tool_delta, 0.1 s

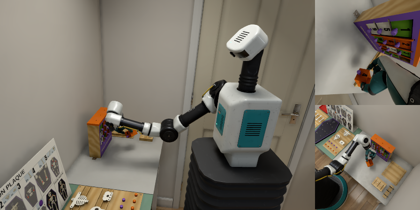R -143 693 1206, 69 65 33, -72 54 43, 24, tips 15 20 124, 15 73 125, 6 44 64, -9 41 57, -22 41 52. Base. Camera 831, 2 39 92, 100 -5 0

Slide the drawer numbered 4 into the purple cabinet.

R477515488490498465485t501516497i502485497m500500499r499501500l500500500 B500500500
